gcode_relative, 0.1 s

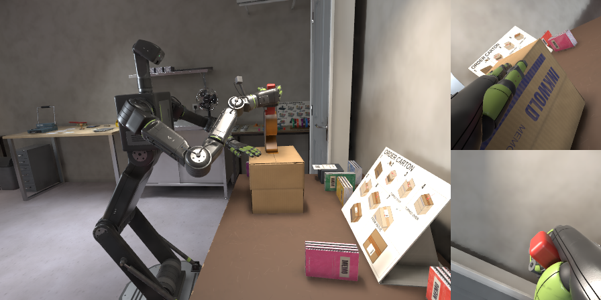R 612 -19 506, 49 83 26, 87 -50 -2, 61, tips 15 -36 107, 20 41 64, 6 40 65, -10 32 61, -20 31 63. L 444 -30 161, 27 -31 -91, -60 68 -42, 32, tips 56 -104 74, 26 -146 94, 4 -156 99, -18 -147 94, -40 -123 84. Base. Camera 452 -1225 528, -7 97 -23, 100 6 -7

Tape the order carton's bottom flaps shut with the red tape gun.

T1 G91 G1 X-0.7 Y-18.9 Z-0.7 A1.7 B0.2 C0.3 S64.5
T2 G91 G1 X0.1 Y0.1 Z-0.9 A0.0 B0.0 C0.0 S29.3
T2 M100 (index) 0.0 0.0 1.0
